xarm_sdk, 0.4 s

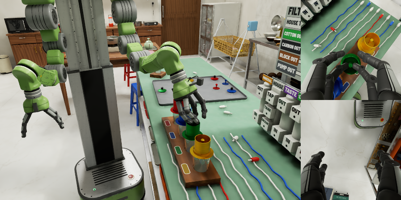R 358 -287 94, 0 0 -100, 0 100 0, 126, tips 18 -74 147, 18 74 147, -18 74 147, -18 -74 147. L 694 253 171, 46 20 -87, 41 -91 0, 30, tips 19 23 147, 18 -23 146, -18 -12 148, -18 11 148. Base. Camera 1279 -163 579, -84 34 -42, 39 92 -4
right.set_servo_cartesian([358.1, -287.0, 93.6, -180.0, -0.1, -180.0])
right.set_gripper_position(850)
right.move_thumb(18.4, -73.8, 146.7)
right.move_index(18.4, 73.6, 146.7)
right.move_middle(-18.4, 73.6, 146.7)
right.move_ring(-18.4, -73.6, 146.7)
left.set_servo_cartesian([694.1, 252.8, 171.3, 179.9, -29.9, 24.2])
left.set_gripper_position(204)
left.move_thumb(18.7, 23.4, 146.8)
left.move_index(18.4, -22.8, 146.4)
left.move_middle(-18.4, -12.0, 148.1)
left.move_ring(-18.4, 11.4, 147.8)
base.move(0.0, 0.0, 0.0)

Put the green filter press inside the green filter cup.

right.set_servo_cartesian([358.2, -287.1, 93.6, -180.0, -0.1, -180.0])
left.set_servo_cartesian([694.2, 252.7, 167.8, 179.9, -30.0, 24.2])
left.set_gripper_position(205)
left.move_index(18.4, -22.8, 146.5)
left.move_middle(-18.4, -6.7, 144.3)
left.move_ring(-18.4, 6.6, 144.0)
base.move(-0.2, 0.0, 0.0)
